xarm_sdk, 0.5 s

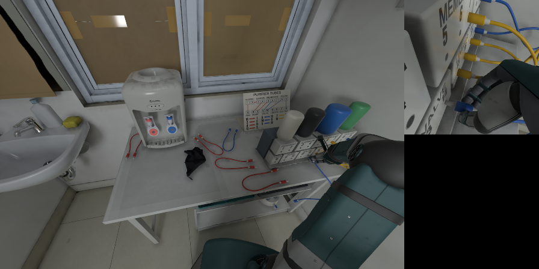R 608 -322 790, 40 30 -86, 28 -94 -20, 8, tips 13 35 124, 21 58 125, 4 57 126. Base. Camera 22 190 1397, 73 15 -66, 20 -98 0
arm.set_servo_cartesian([607.9, -322.0, 790.3, -166.9, -27.5, 10.2])
arm.set_gripper_position(67)
arm.move_thumb(13.0, 34.9, 123.9)
arm.move_index(20.7, 57.8, 125.2)
arm.move_middle(4.0, 57.0, 125.6)
base.move(0.0, 0.0, 0.0)

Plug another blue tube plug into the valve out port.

arm.set_servo_cartesian([611.3, -320.6, 793.7, -166.4, -27.0, 9.9])
arm.set_gripper_position(0)
arm.move_thumb(15.9, 49.4, 119.1)
arm.move_index(20.1, 47.2, 121.3)
arm.move_middle(4.0, 50.8, 123.6)
base.move(-0.1, 0.0, 0.0)
